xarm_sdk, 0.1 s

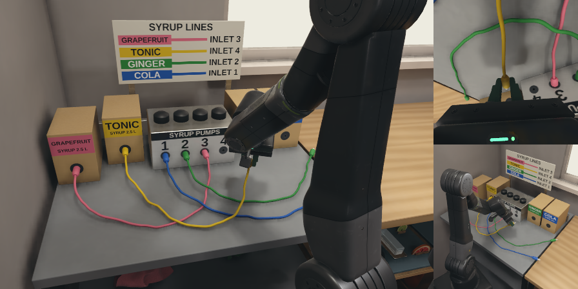R 486 101 78, 45 -9 -89, 19 98 0, 17. Camera -271 242 575, 86 -5 -51, -3 -100 5
arm.set_servo_cartesian([485.8, 100.6, 77.8, -179.9, 27.4, 169.1])
arm.set_gripper_position(128)

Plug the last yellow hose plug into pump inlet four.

arm.set_servo_cartesian([503.2, 121.8, 75.4, -179.9, 27.4, 178.1])
arm.set_gripper_position(2)
